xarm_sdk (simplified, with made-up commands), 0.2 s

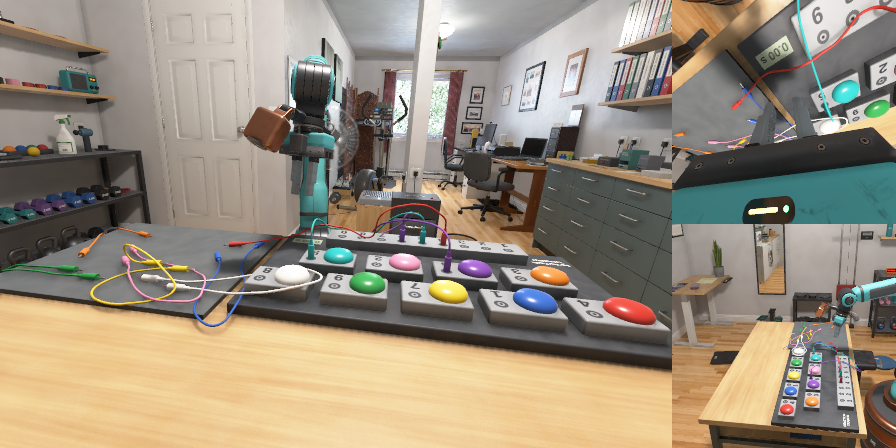R 490 180 151, 19 -1 -98, 8 100 1, 25. Base. Camera 1115 511 289, -89 -35 -29, -38 92 3
arm.set_servo_cartesian([489.5, 179.6, 151.2, 179.7, 10.7, 175.4])
arm.set_gripper_position(190)
base.move(0.0, 0.0, 0.0)

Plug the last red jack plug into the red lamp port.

arm.set_servo_cartesian([506.9, 129.7, 145.1, 180.4, 25.3, 151.8])
base.move(0.0, -0.1, 0.0)
